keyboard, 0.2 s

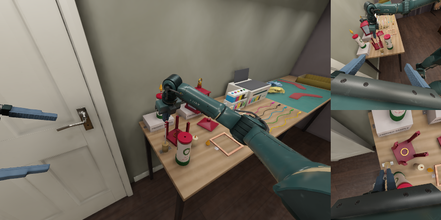R 1 370 500, -13 96 23, 87 0 48, 7. L -264 201 192, 67 54 51, 30 42 -85, 110. Base. Camera 615, 0 54 84, 100 0 0

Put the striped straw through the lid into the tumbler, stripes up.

R> r44 s1 x1
